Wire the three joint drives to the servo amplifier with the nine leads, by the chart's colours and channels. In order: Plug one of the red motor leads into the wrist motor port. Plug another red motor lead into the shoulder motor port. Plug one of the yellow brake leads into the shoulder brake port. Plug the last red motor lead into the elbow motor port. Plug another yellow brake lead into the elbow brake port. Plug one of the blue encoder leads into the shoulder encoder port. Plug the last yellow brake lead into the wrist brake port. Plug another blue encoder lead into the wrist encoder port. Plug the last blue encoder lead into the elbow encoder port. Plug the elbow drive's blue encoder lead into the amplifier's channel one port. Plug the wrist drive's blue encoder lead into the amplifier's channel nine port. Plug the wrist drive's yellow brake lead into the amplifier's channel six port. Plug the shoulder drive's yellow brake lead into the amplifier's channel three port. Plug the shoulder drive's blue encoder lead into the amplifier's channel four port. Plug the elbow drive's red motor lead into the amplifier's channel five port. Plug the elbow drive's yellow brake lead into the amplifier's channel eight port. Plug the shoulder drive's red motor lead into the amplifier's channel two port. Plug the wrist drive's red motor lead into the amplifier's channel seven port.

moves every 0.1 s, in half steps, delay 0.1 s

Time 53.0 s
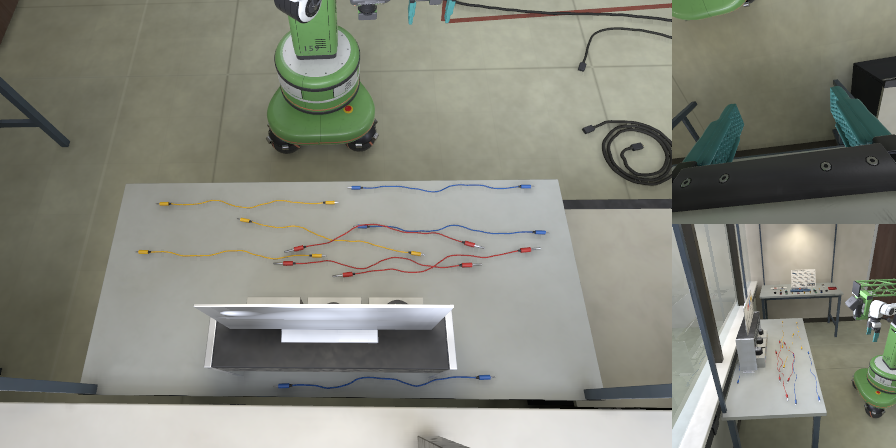C567 R559731509500600500600500501094e528686584

hold
B502504500
B508513500
B516525500
B522535500
B526543500
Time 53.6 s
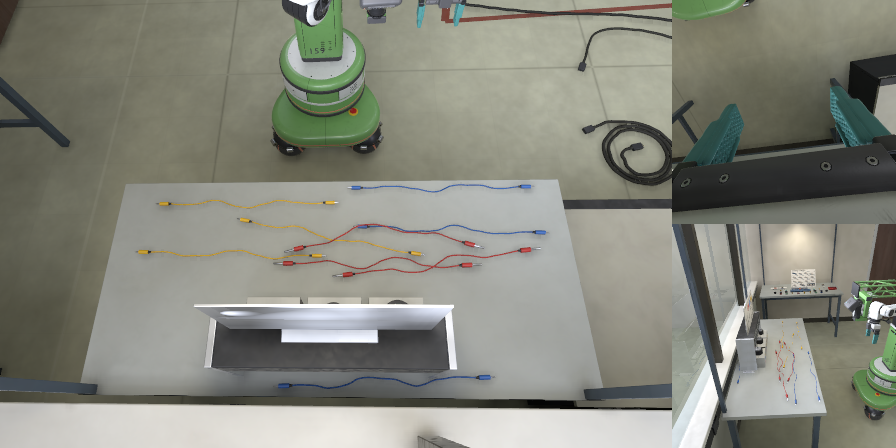C567 R567731504500600500600500501094e534686580

B529547501
B529547501
B527543500
B523536500
B516525500
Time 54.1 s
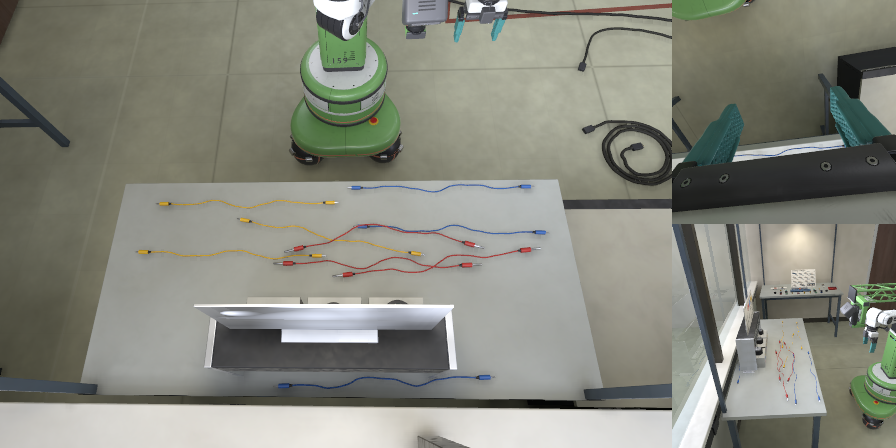C567 R592731489500600500600500501094e558686566

B508513500
hold
hold
hold
R494504478491502505500
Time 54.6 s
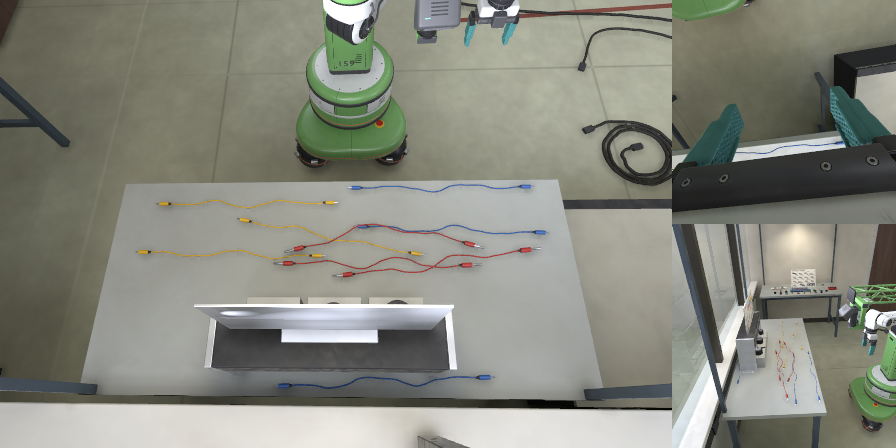C567 R596731486500600500600500501094e565686561

R487510455482504510500
R483512435475506514500e529540488
R478510424469508517500e532548485
R474508419466508519500e534556484
R472504418466508519500e534560481
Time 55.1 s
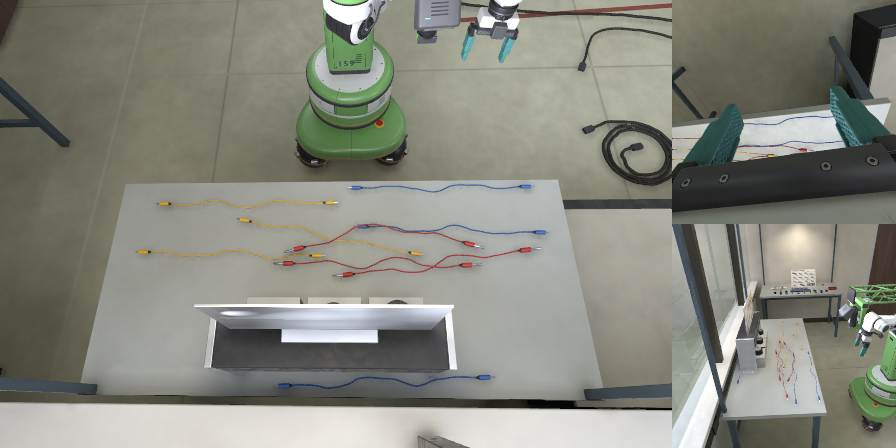C567 R592734471488597480599511495094e571694559

R470498417468508521500e534560475
R468494419469508522500e534562469
R465488421467508524500e530558468
R462484421467508524500e527556468
R464480423470508524500
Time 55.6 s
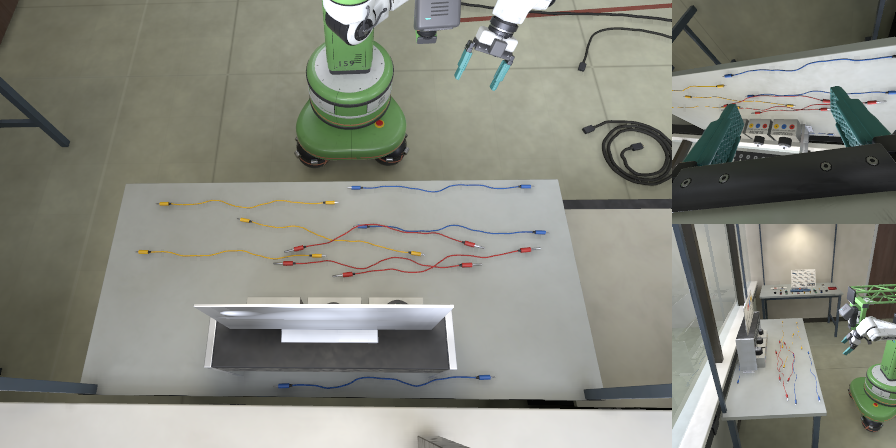C567 R584732449467583454595527481094e580710552

R463478426470508524500
R462474427469506525500e524562455
R462470430470506527500e518558457
R462466433473508527500e519554449
R463464434473508527500e516556446
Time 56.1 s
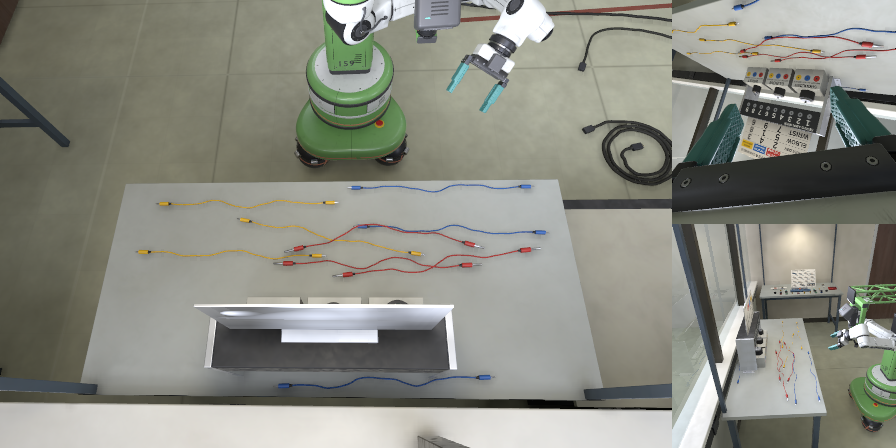C567 R574725429447558438585541466094e587725540

R463462437473508530500e513556443
R464460438473508530500e509556444
R467458441474506528500
R468456443476506530500
R469456444477506531500
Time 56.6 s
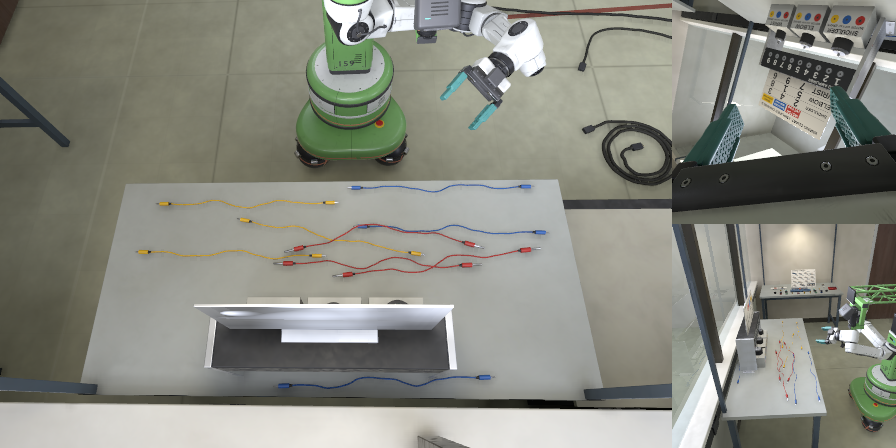C567 R565715413432526432570550449094e591739525

R471456446478506533500
R472454447478506533500e488564426
R475456447480504534500e481568418
R478456448481504536500e470574412
R480458448482504534500e464568411
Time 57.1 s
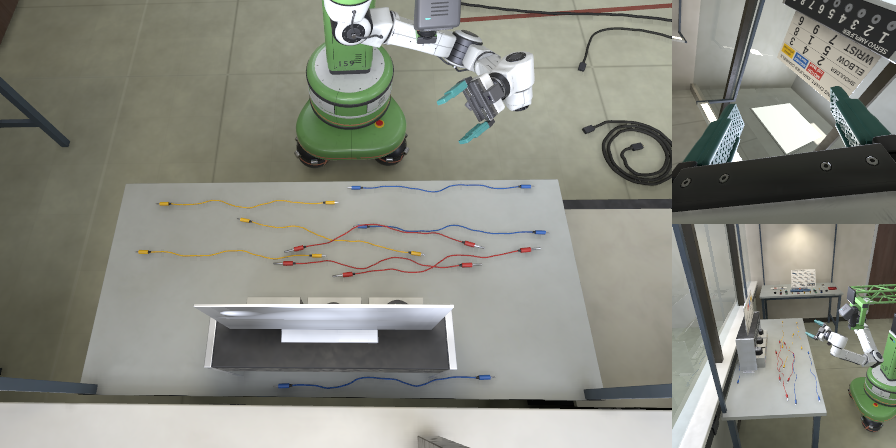C567 R558703398425491434550557435094e589755505

R482460446484502536500e459562411
R485460447485502537500e454556415
R488464444485500537500e448552415
R491466441488500538500e443548417
R489470440489498539500e436544418
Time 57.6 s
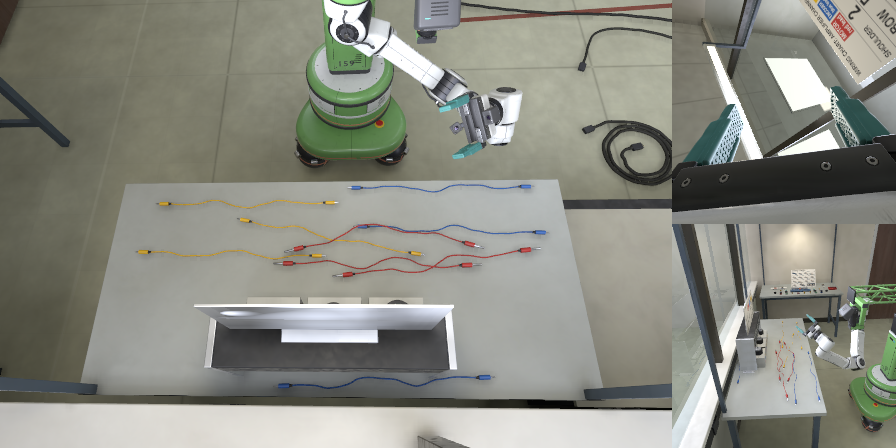C567 R554693383432458440529560426094e578771481

R491472439492498539500e434538422
R493476434492496539500e428534425
R494478433495494539500e426528429
R493482432498494540500e422524430
R493486429500492540500e420520434
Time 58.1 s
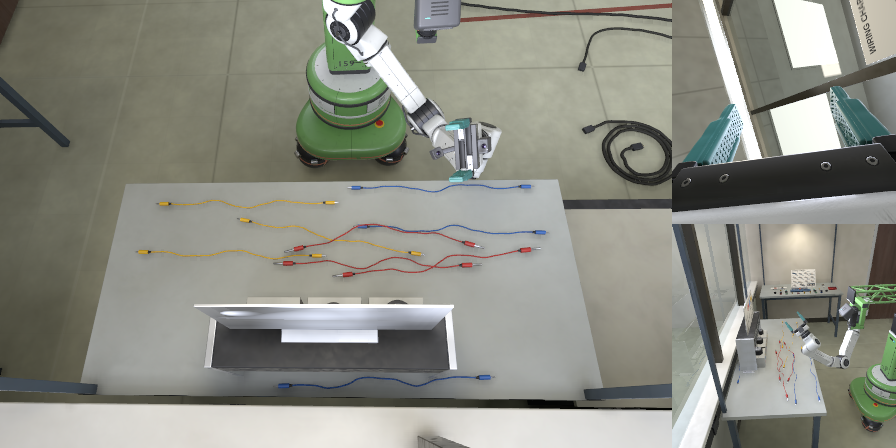C567 R552686366454433442509562422094e560780460

R492490427502490538500e415516437
R490490429503490540500e409510436
R487494428506490540500e404506440
R484494431506488537500e401498443
R485496435509486537500e403492447
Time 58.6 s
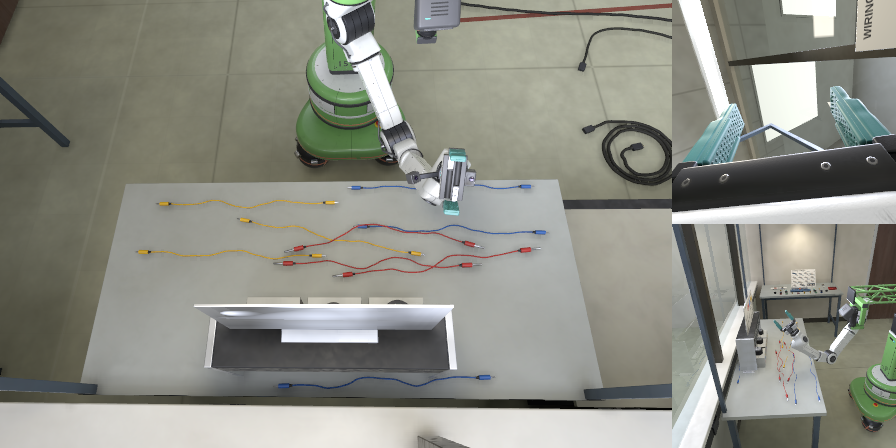C567 R549684346484424437492564424094e538783443

R484496437512488538500e400486450
R482498444513488536500e397480453
R480500448513488536500
R480502453515490535500
R478504458518490535500
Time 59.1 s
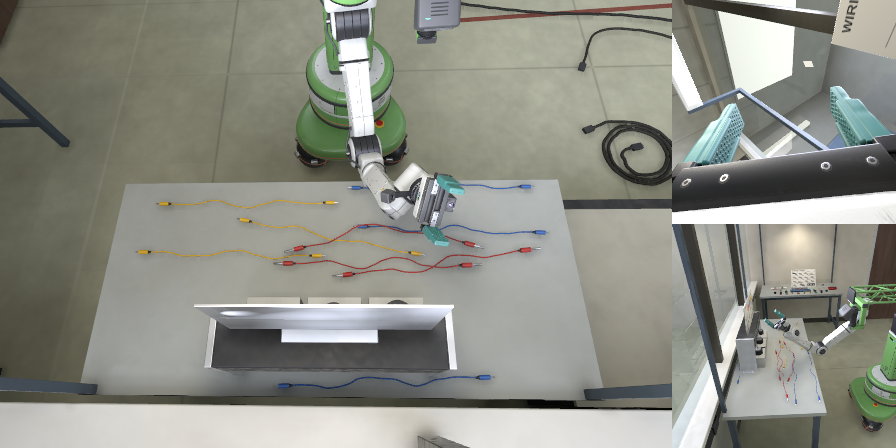C567 R545685330515431429477568430094e511779430

R479508465518492535500
R473512470518494535500
R475518474521496535500e409458487
R470522478521496535500e415458492
R471524483519498534500e429462496
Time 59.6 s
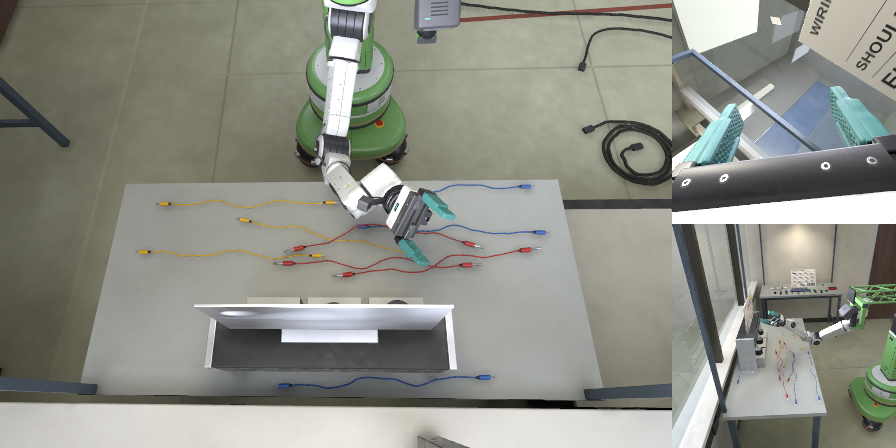C567 R538689321538453420459569440094e487770424

R471528486521500532500e442466498
R468530491522502534500
R463534495522502534500
R462538496524504533500
R460540500522506531500e451468506
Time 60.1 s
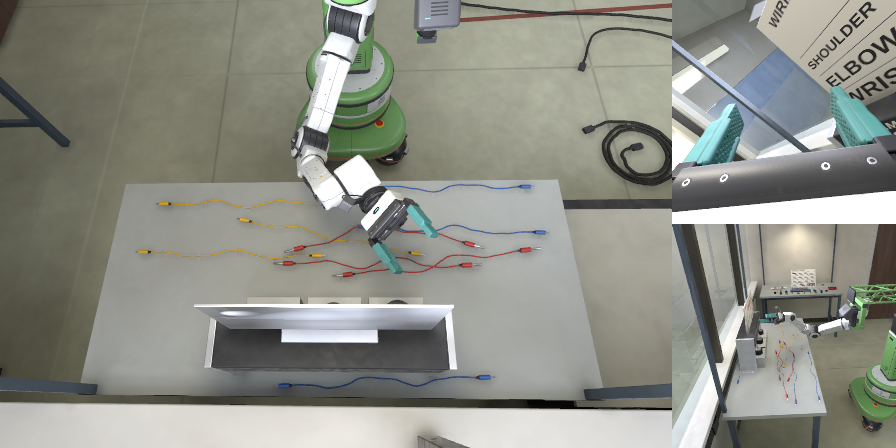C567 R529698318547483413438563454094e471762424

R457542503522508531500e448468508
R453542504521508532500
R454542509521508532500
R451542514522510531500
R448542517522512531500
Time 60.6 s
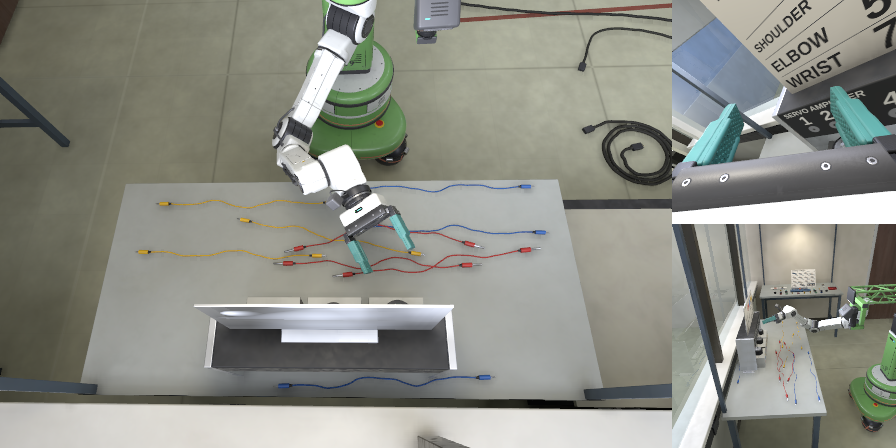C567 R518710319541513410418549470094e459754426

R446540518522512531500
R446538521521512532500
R445538525521512532500
R444536528521512532500
R441532530519512531500
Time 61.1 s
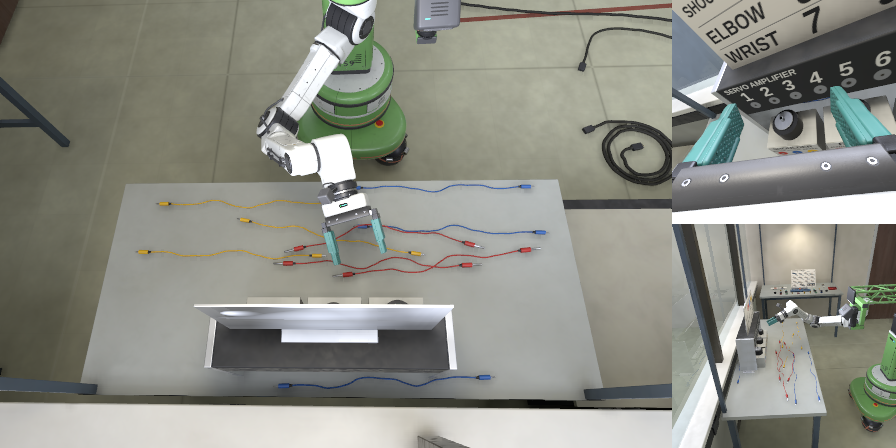C567 R503721325522540411404526488094e450748429

R444528533518514529500
R448524532517512528500
R460516527513510523500
R469510519510508518500
R488506511
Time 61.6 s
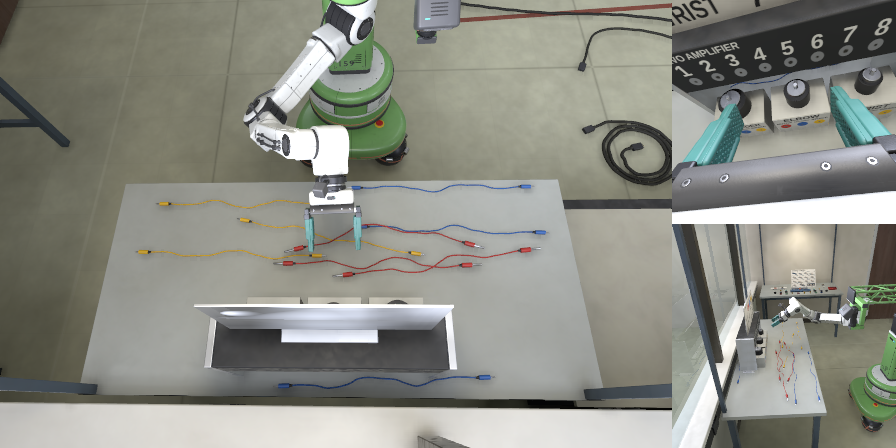C567 R490727333501554416400503500094e442741433

R496502504
hold
R500498500
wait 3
R501498499
hold
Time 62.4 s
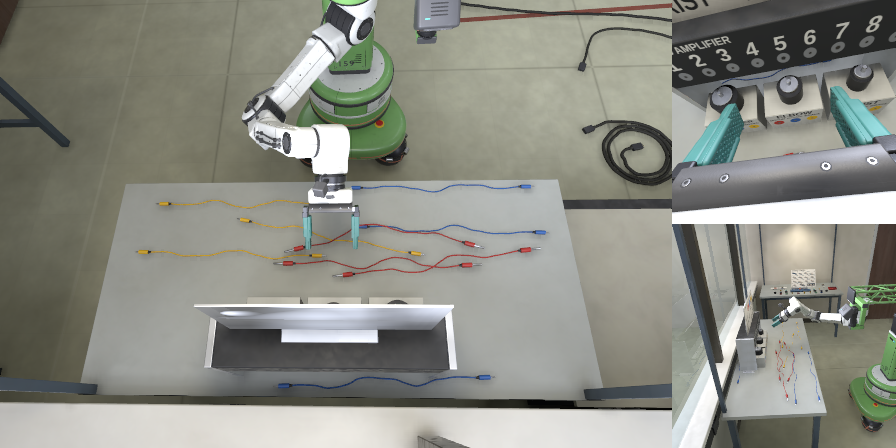C567 R489727333499556417400500501094e442739434

hold
hold
R493510504503512500495
R484524506506524500487
R478538509508536501500
R474550510511544498479e511486488
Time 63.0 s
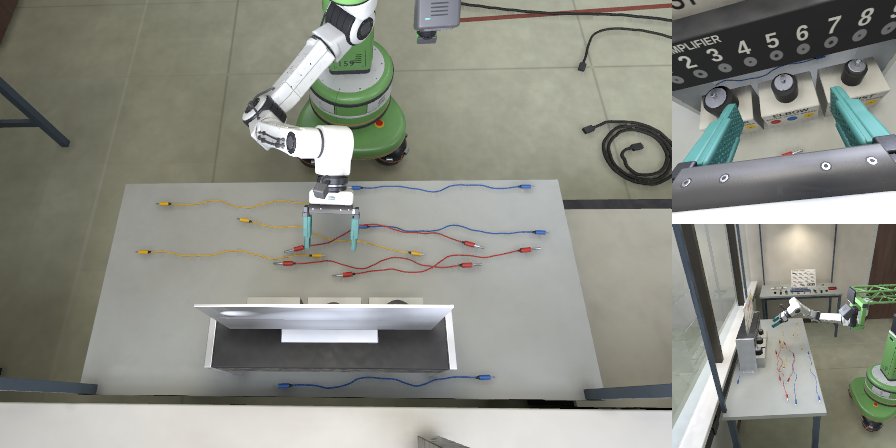C567 R487730334492557419400500510094e442739433

R474554513512550495500e505466488
R471554515512552495488e508458485
R471554515512552495500e509454484
R471554515512550495491e514456482
R472554517510550494500e518460481
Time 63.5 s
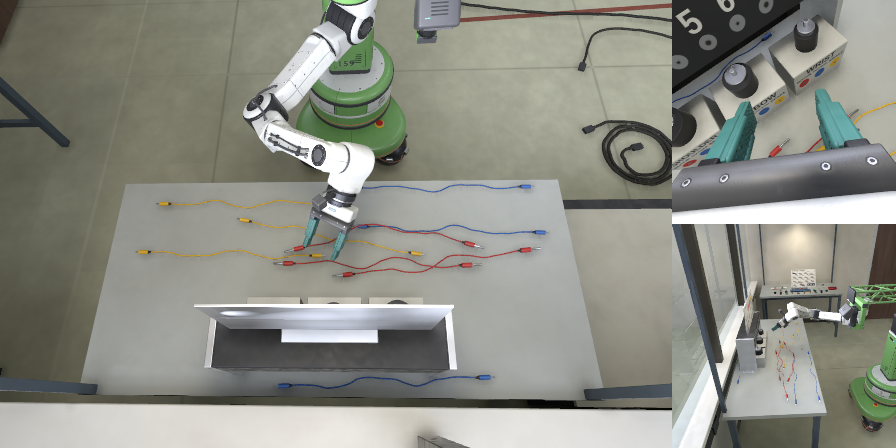C567 R480744337461566435414501552064e445731429

R475552517509550492491e522466480
R475554517508552491500e527474479
R475554517508552491491e531478478
R476554518506552489500e528484480
R478554517506550489492e528490480
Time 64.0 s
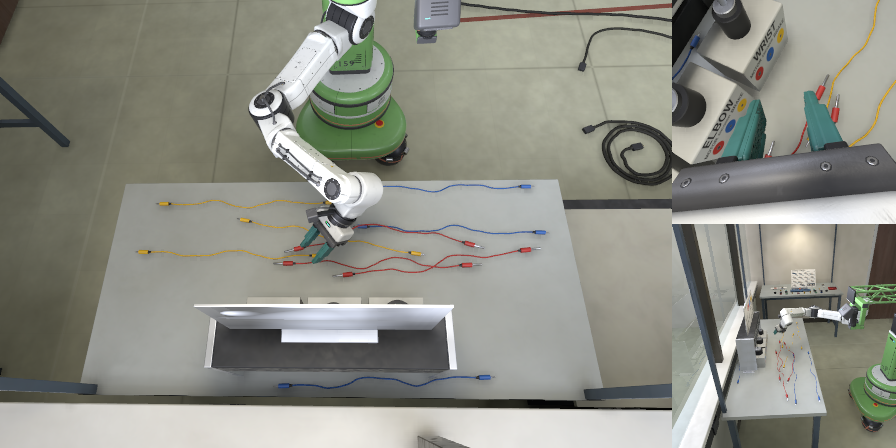C567 R472759341442574465448500585038e451723424

R478552517505550488500e527490482
R481556517504550489494e528496483
R481564514502542490500e521504487
R480572510501532492500e515520492
R481560506500520494500e506524498
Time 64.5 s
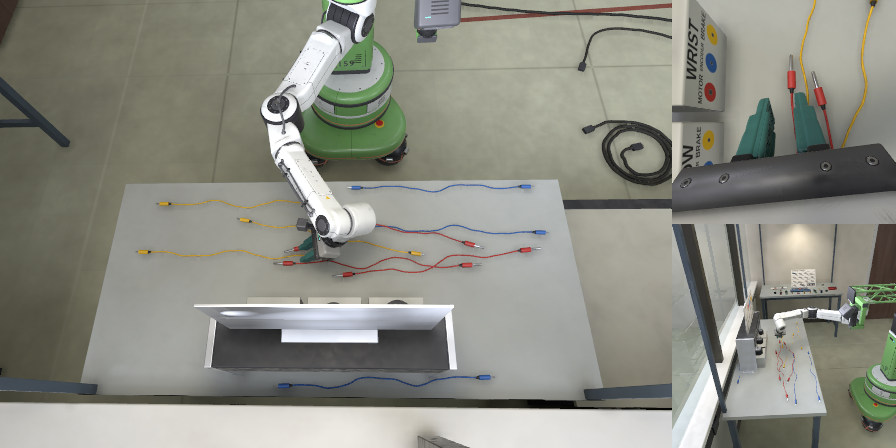C567 R467775345441580494490500600024e458721420

R490540504
R496522501500502500500
hold
R500500500
hold
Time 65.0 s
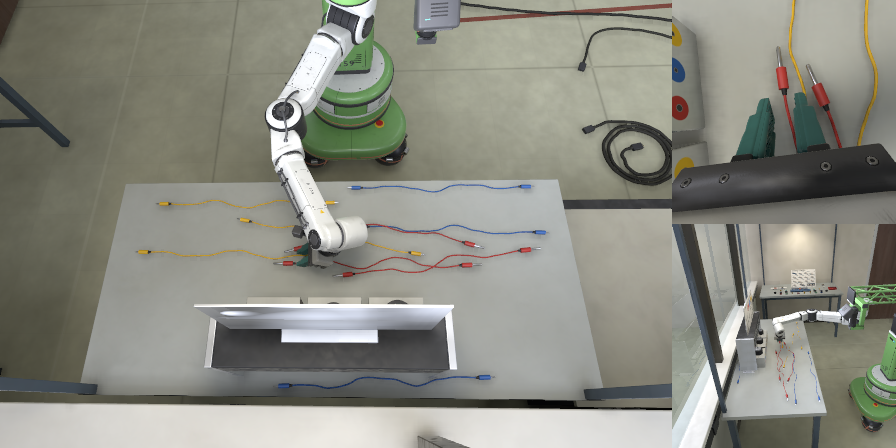C567 R464785346442582500500500600024e460726419

hold
hold
R484500500500500500497
R467504499
R455512500500502500500
R455520500
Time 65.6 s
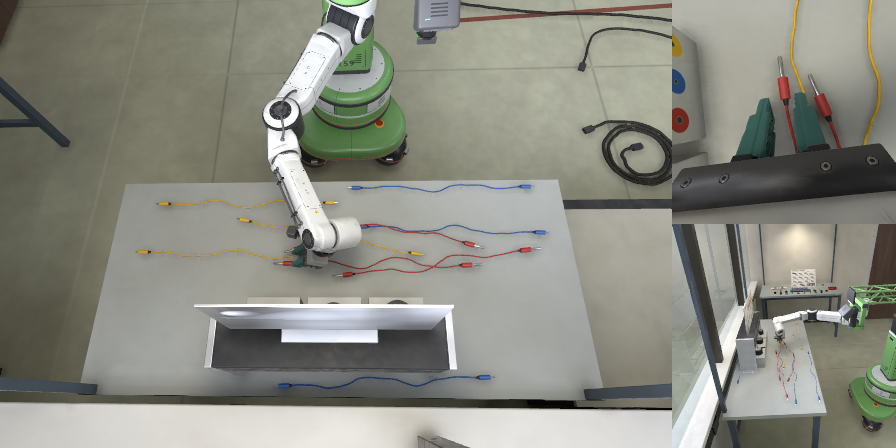C567 R459785346442582500500500600024e458726420

R467530499500502500500
R484534500
R497530500
R500518500
R500510500
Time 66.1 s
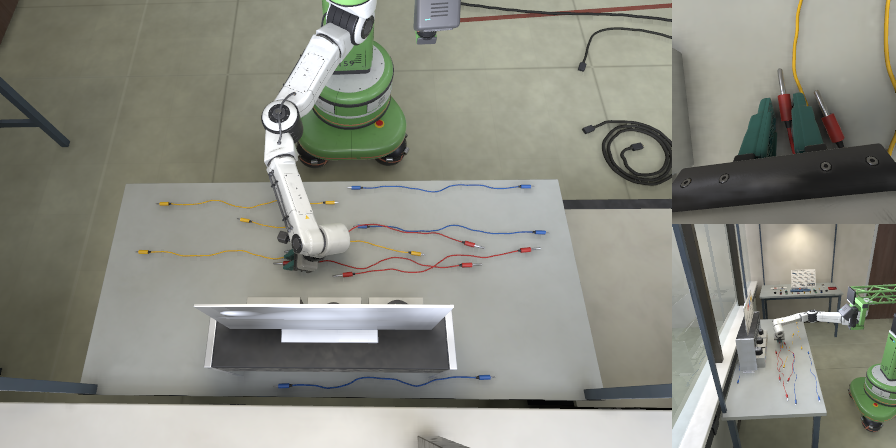C567 R453793346443582501501500600021e457730421

hold
R500500503
R503500503499500499479
R501500501
R500500500500500500500
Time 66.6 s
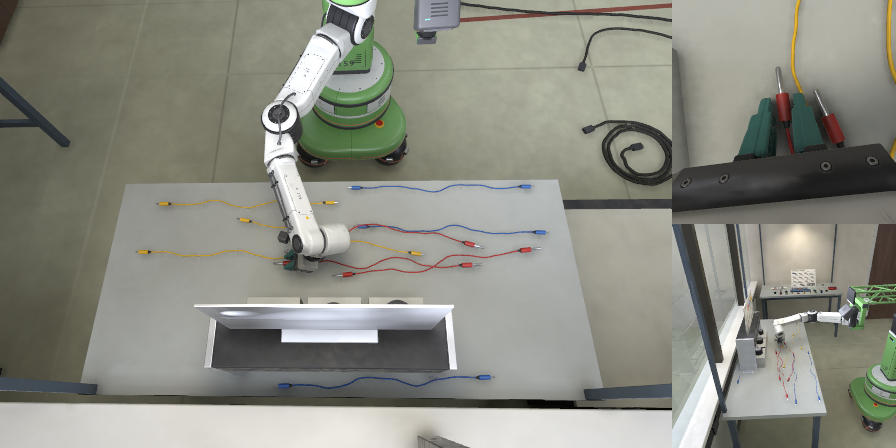C567 R454794346443582500501500600021e456730421

hold
hold
hold
hold
hold
R500474500500498500500
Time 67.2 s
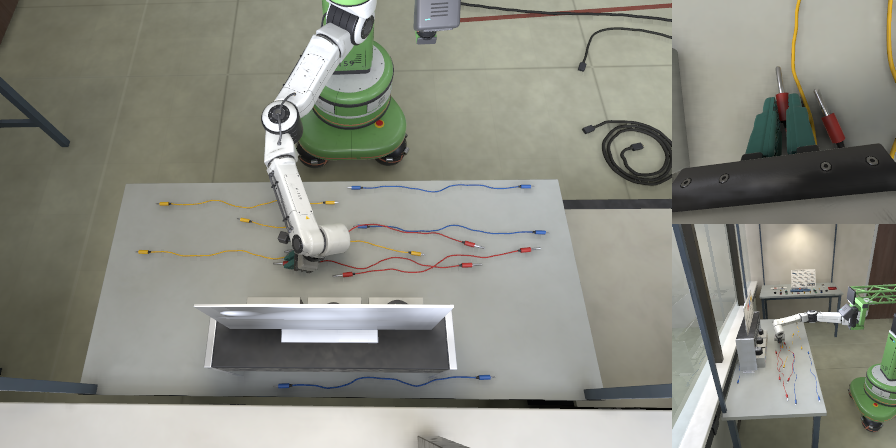C567 R454794346443582501501500600012e456730421

R500448500500494500500
R500438497500478500500
R503446495500458500500
R503458492500448500500
R505470490500446500500
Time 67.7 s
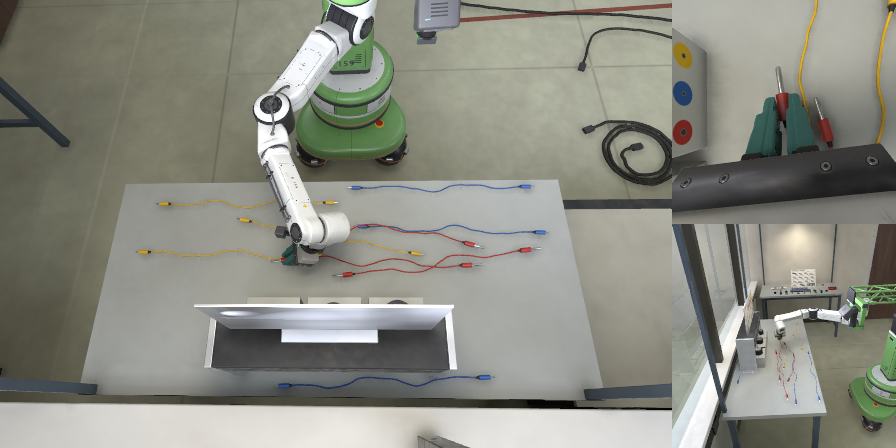C567 R454783345443582491484500599012e450724424

R505476490500446500500
R505476493500446500500
R506478492500446500500
R508478491500446500500
R509482492500444500500
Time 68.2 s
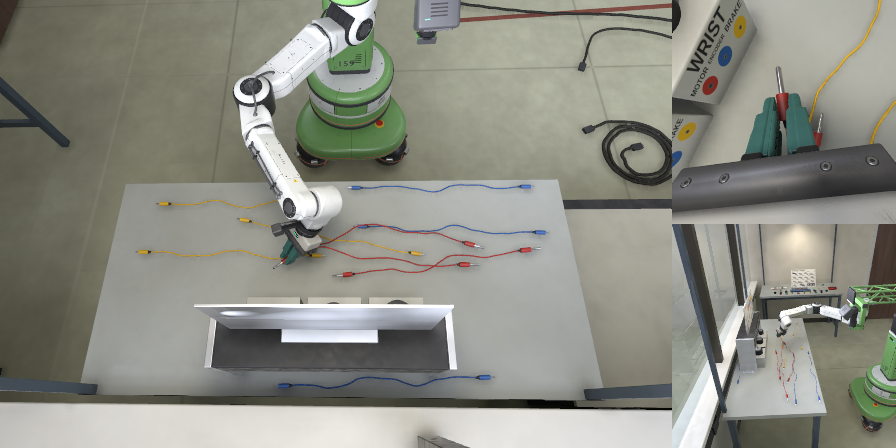C567 R455776343454582465438500579012e439719434

R509484495499444499500
R509490495499446499500
R509496495500446500500
R509510495500446500500
R509522492500446500500
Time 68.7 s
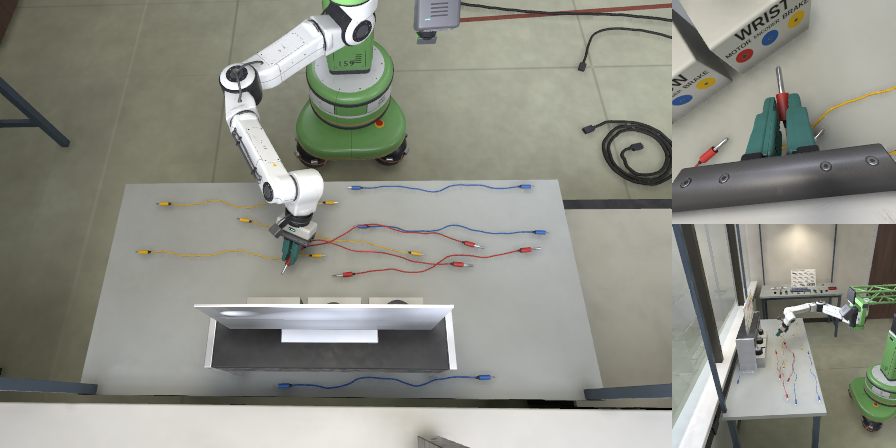C567 R458773341477582447408500539012e429720444

R507540472500454500500
R506548455500464500500
R504542454499478499500
R499526463
R500512479500498500500
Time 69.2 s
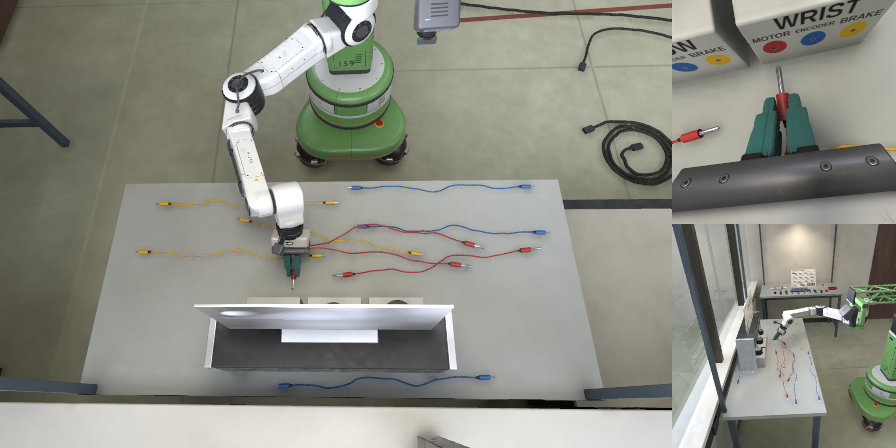C567 R460782333499582443400500503012e430730444

hold
hold
hold
hold
R500500500
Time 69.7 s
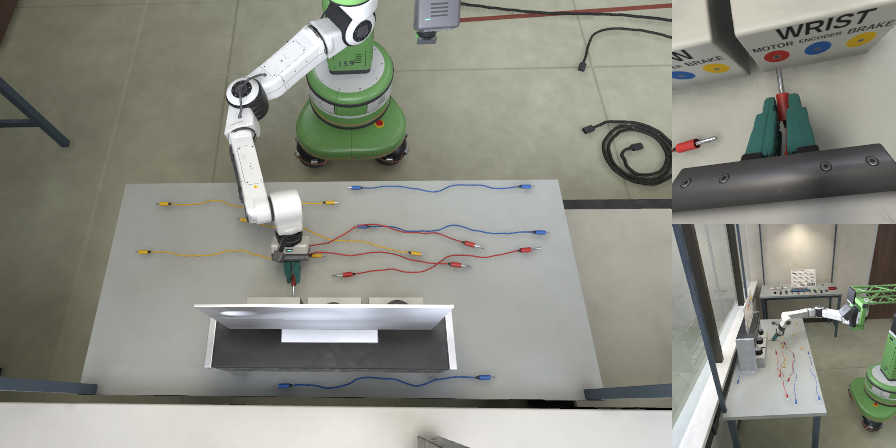C567 R460784331499582443400500502012e432731442

hold
hold
hold
R499500496
R499502490
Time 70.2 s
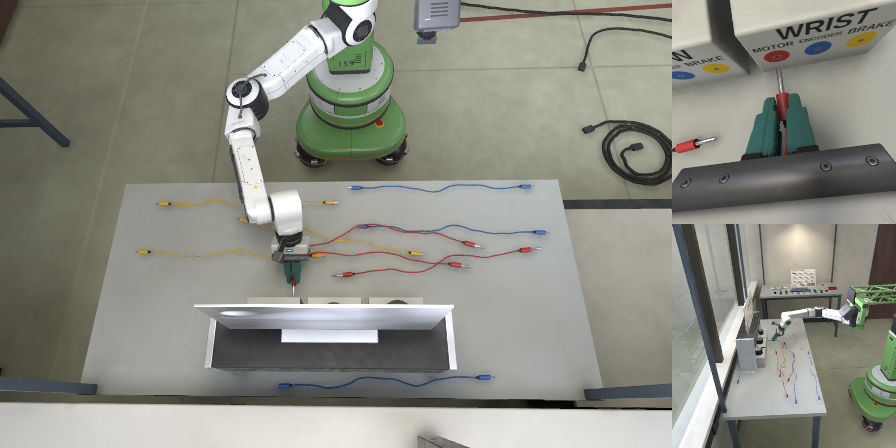C567 R460784330499582443400500502012e432731442

R499500487
R499498487
R499498490
R502500490
R499500490
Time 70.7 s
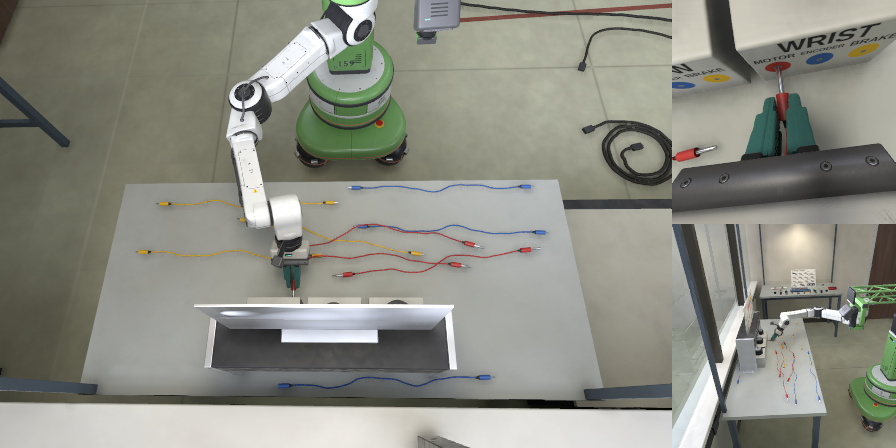C567 R460784327499582443400500502012e434731439

R499498493
R499498496
R499498493
R499498490
R501500489
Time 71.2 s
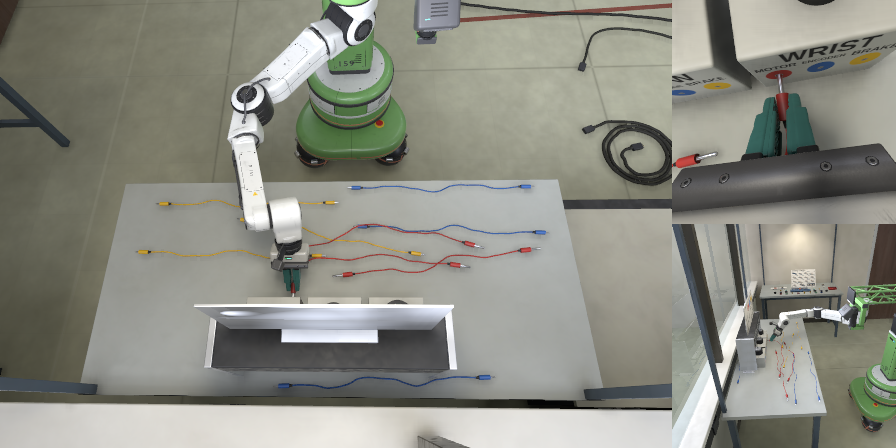C567 R459784325499582443400500502012e435731438

R499500487
R499500487
R499500487
R499500487
R500500484
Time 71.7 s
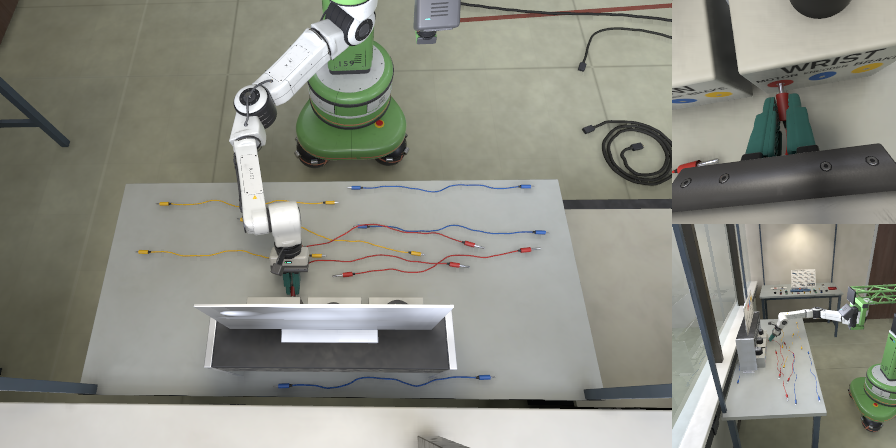C567 R459784323499582443400500502012e437732436

R500500482
R500500479
R500500482
hold
hold
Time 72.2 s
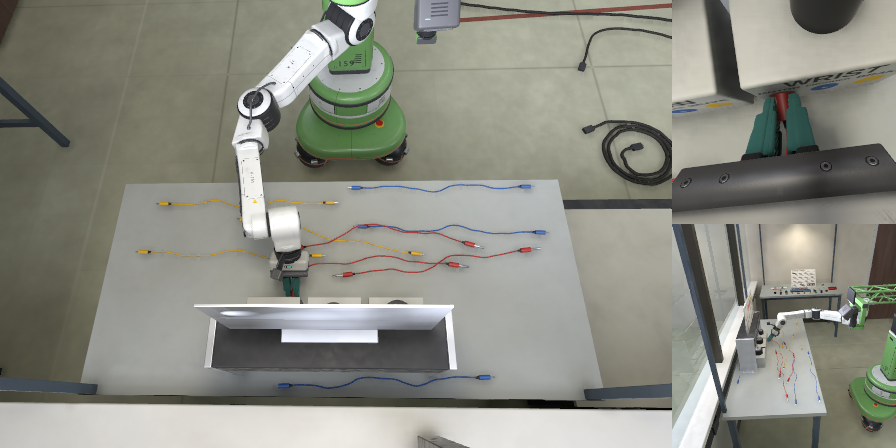C567 R459784320499583444400500502012e440732433

R499498496
R500498500
R500498503
hold
hold
R500498503500500500512
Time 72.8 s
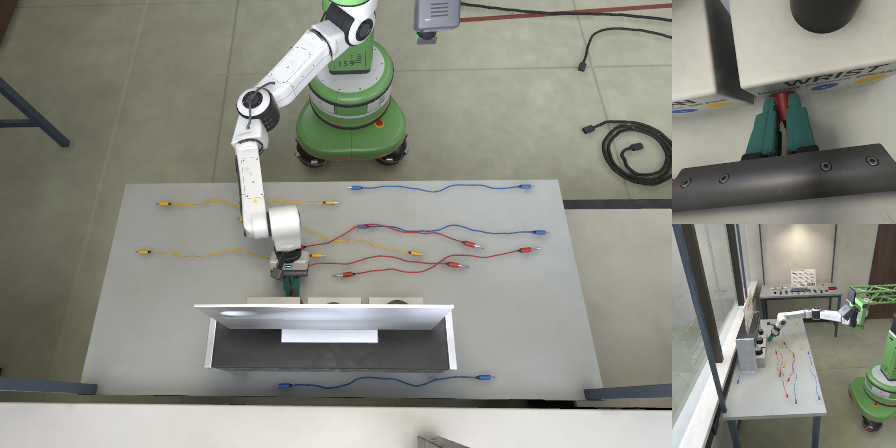C567 R459784320499582443400500502012e439732434

hold
hold
hold
R500498503
R502478514
R507458529500506500500
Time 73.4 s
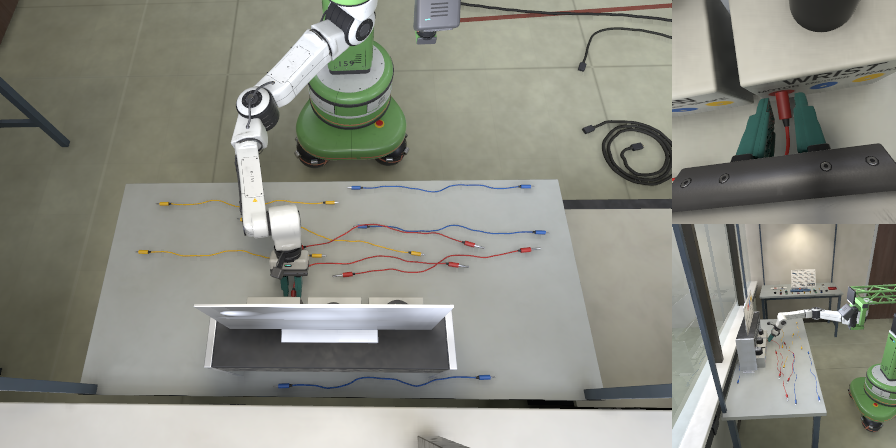C567 R459784321499582443400500502024e439732434

R526456536500524500500
R550470533501540499500
R564484524503550500500
R566494517501556501500e551474452
R566498514499558501500
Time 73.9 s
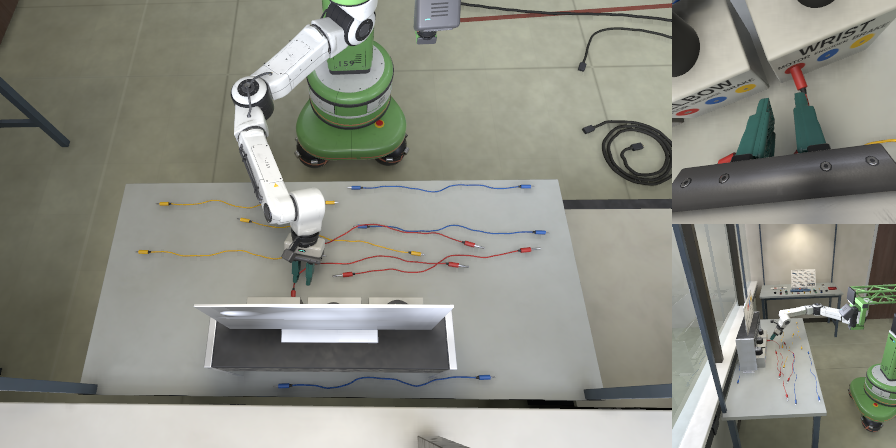C567 R468776328485582445404500527024e439721434

R567498515500558500500
R568500517500556500500
R568500517501556501500
R568500517501556501500
R570498516500556500500
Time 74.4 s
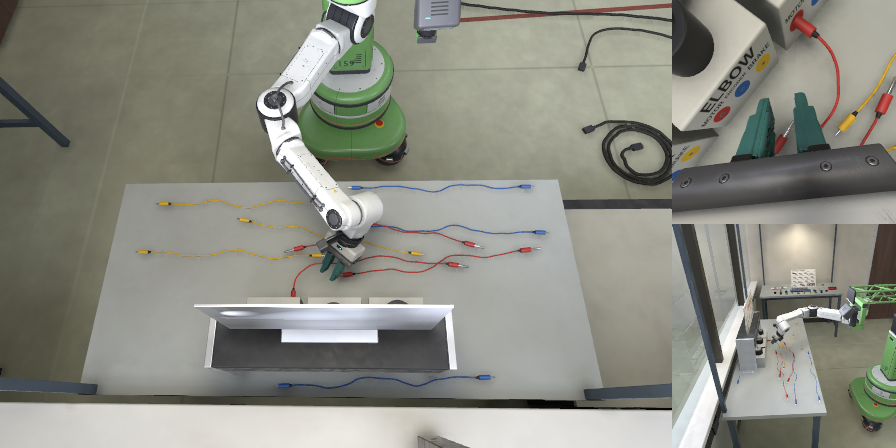C567 R486776333459582460430500572024e458718420

R568500517500556500500
R567502518500556500500
R561516518500552500500
R551530516500544500500
R528540510501528501500
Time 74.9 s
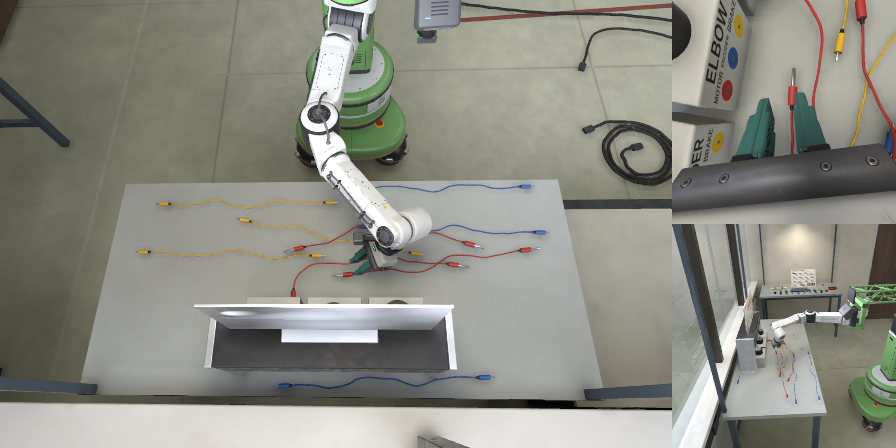C567 R503777337445582485474500597024e484720410

R505538503
R497524500500502500500
hold
R500500500
hold
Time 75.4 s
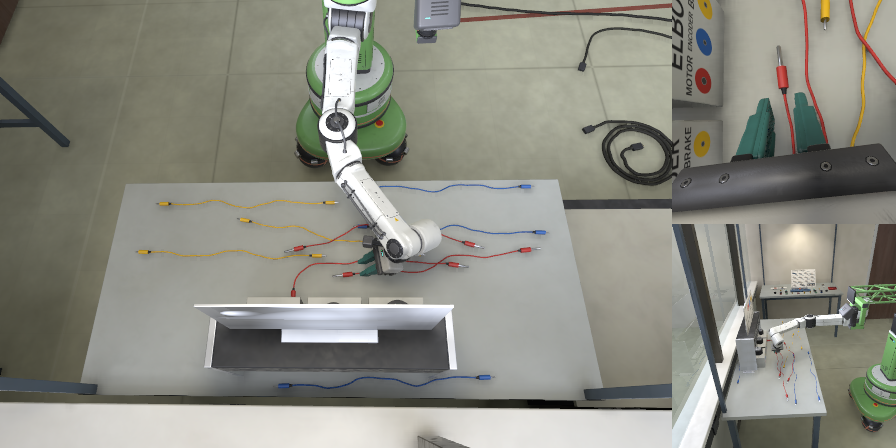C567 R507785338443582493487500599024e493725409

hold
hold
hold
R499498501
hold
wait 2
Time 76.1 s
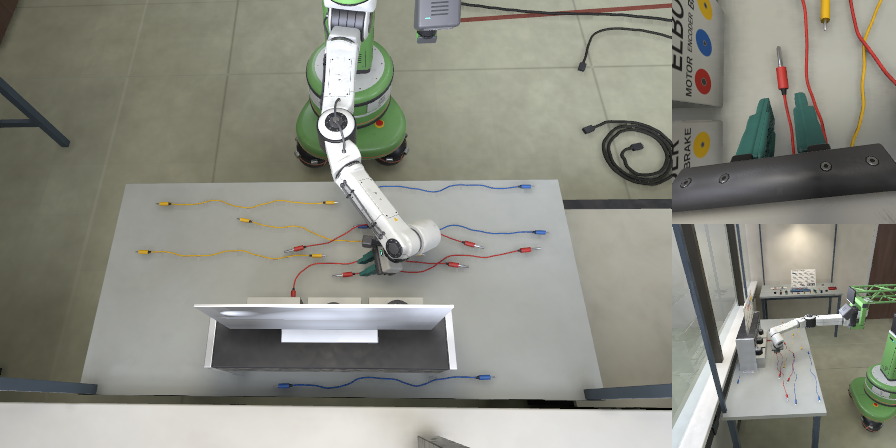C567 R507785338443582493487500599024e492725409

R489506499500502500500
R476514497
R465522496500504500500
R462526496500504500500
R465530496
R475528498500502500500
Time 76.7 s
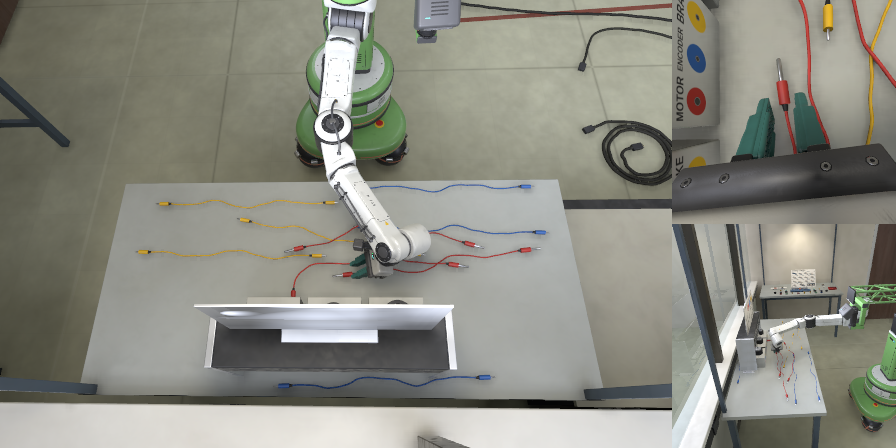C567 R500789338443582494489500599024e489727410

R486520499
R494514500
R497508500
hold
R500502500500500500476
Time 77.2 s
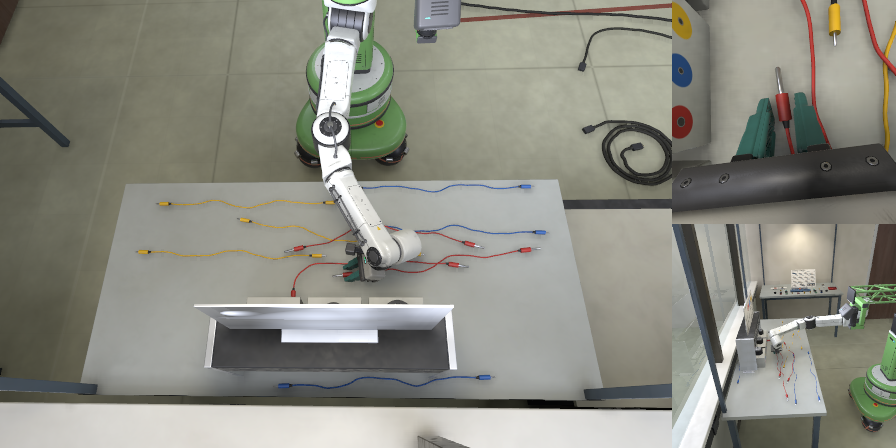C567 R496794337443582495490500600024e488729410

hold
hold
hold
hold
hold
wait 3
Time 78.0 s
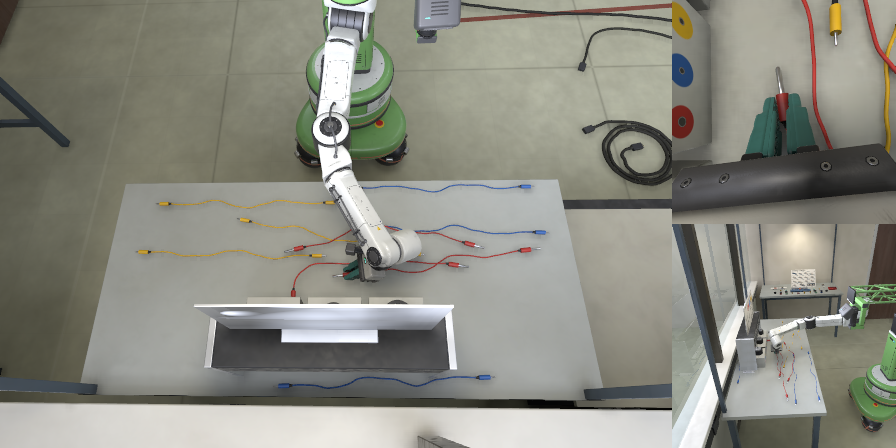C567 R496794337443582494490500600012e488729410

hold
R503480513
R509454522500496500500
R520426522499484499500
R534416518501470499500
R544426507501458501500
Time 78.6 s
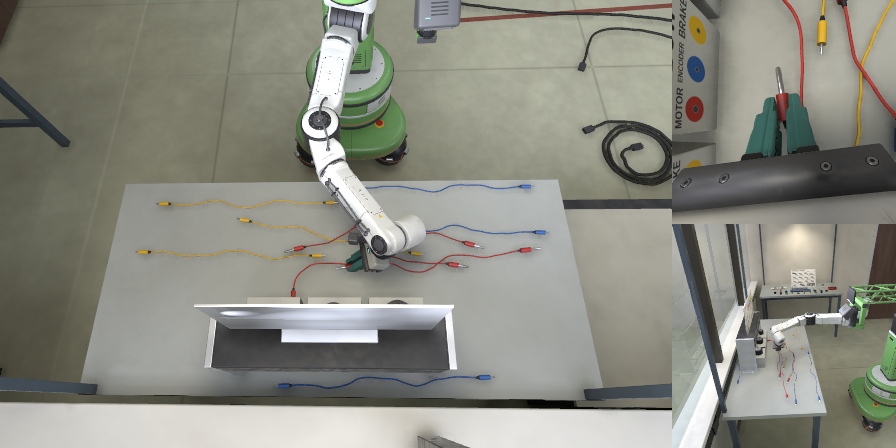C567 R498785340443582491485501599012e482725411

R547446499500450500500
R549468494500448500500
R550482493500448500500
R553496493500446500500
R551502495500446500500
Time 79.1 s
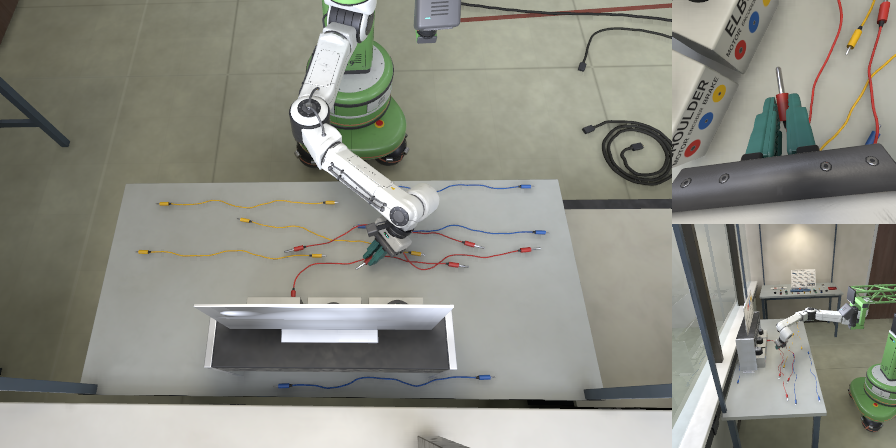C567 R513773340454582465440500580012e476716412

R551508495500448500500
R553510496501448499500
R553512496500446497500
R554512498499446499500
R554514498500448500500
